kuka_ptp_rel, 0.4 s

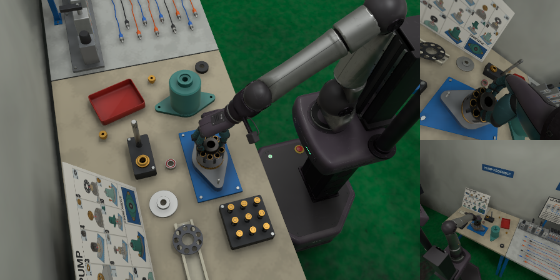R joints -2 1 6 120 -23 24 34, 481 40 972, 1 1 -100, 99 -14 1, 39, tips 16 19 124, 24 74 126, 5 73 126, -10 42 56, -22 42 51. Torso joints 595. Base. Camera 686 576 2022, -17 -46 -87, -96 28 4

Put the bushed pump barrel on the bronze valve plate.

PTP_REL {A1 -0.04, A2 0.72, A3 -0.06, A4 0.50, A5 -1.18, A6 -1.10, A7 1.21}
GRIP(24.1)
SET_thumb({thumb_x -2.1, thumb_y -19.4, thumb_z 9.3})
SET_index({index_x 1.2, index_y 11.1, index_z 3.8})
SET_middle({middle_x 0.0, middle_y 9.3, middle_z 4.0})
SET_ring({ring_x 0.4, ring_y 1.1, ring_z -0.7})
